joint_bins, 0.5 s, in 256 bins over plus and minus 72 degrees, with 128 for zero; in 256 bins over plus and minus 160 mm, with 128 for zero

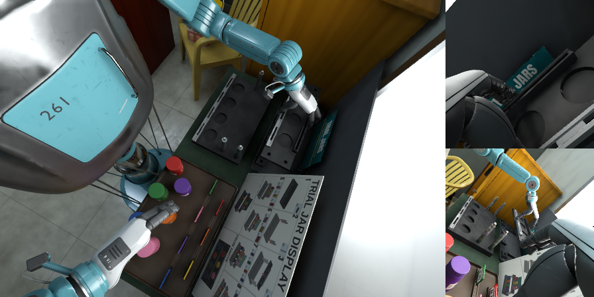R joints 0 44 -12 129 79 -62 -40, 319 -142 1088, 10 33 -94, 29 89 34, 96, tips 15 -12 123, 21 106 124, 4 106 125. L joints 21 36 -17 90 29 -59 16, 531 346 997, 7 0 -100, -100 1 -7, 95, tips 15 9 124, 21 -102 125, 4 -101 125. Torso joints 490. Base. Camera 425 -88 1578, -10 35 -93, 89 45 7

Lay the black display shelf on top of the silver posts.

128 128 128 128 128 128 128 255 128 128 128 128 128 128 128 128 128 93 143 143 177 125 115 149 215 128 128 128 128 128 128 128 128 128 128 128 128 128
